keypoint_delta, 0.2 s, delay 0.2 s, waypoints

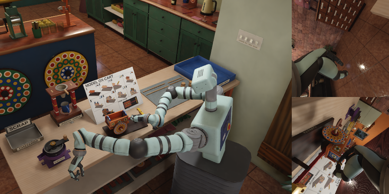R -31 1147 1319, -32 32 89, -94 -1 -33, 1, tips 15 29 90, 16 48 91, 5 37 54. L -282 1092 782, 35 92 -19, 60 -7 79, 9, tips 12 -24 104, 13 -55 105, 6 -37 62. Base. Camera 2088, 2 60 80, 100 -4 0

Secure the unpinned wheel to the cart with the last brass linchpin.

R452533457460438498470435496t500503499i499498498m500500501 L501500501502499503497499496t500499499i500500500m500500500 B500500500
